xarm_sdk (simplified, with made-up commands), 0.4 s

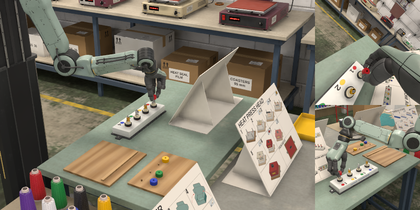R 455 336 97, 0 -1 -100, -22 97 -1, 19, tips 19 38 149, 31 76 150, 8 75 150, -13 50 71. Base. Camera 1587 -1248 988, -52 74 -43, 82 57 -2
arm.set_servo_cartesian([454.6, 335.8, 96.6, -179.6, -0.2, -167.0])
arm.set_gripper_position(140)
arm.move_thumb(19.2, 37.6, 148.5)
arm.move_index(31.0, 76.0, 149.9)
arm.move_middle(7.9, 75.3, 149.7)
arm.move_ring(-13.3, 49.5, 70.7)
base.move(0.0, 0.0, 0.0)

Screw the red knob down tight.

arm.set_servo_cartesian([452.8, 335.2, 96.9, -180.0, 0.0, -201.4])
arm.set_gripper_position(33)
arm.move_thumb(21.1, 49.6, 145.5)
arm.move_index(30.0, 70.8, 148.6)
arm.move_middle(7.9, 68.6, 147.7)
arm.move_ring(-13.3, 50.7, 67.7)
base.move(0.1, 0.0, 0.0)
